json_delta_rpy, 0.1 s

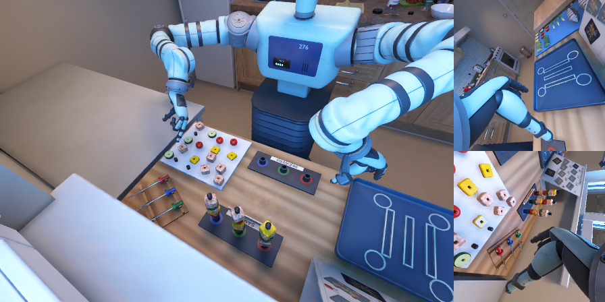R 554 -227 183, 52 -41 -75, 45 88 -16, 60, tips 13 -10 103, 13 88 104, 5 37 62. L 500 297 200, -3 -2 -100, 55 -84 0, 60, tips 13 10 103, 13 -87 104, 5 -37 62. Base. Camera 857 199 634, -52 -38 -77, -51 86 -8

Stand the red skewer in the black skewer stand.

{"right": {"position": {"x": 11.1, "y": 1.9, "z": -17.2}, "grip": 0.55, "thumb": {"thumb_x": 0.1, "thumb_y": 5.6, "thumb_z": 0.2}, "index": {"index_x": 0.0, "index_y": -5.5, "index_z": 0.2}}, "left": {"grip": 0.55, "thumb": {"thumb_x": 0.0, "thumb_y": -5.3, "thumb_z": 0.1}, "index": {"index_x": 0.0, "index_y": 5.4, "index_z": 0.1}}}
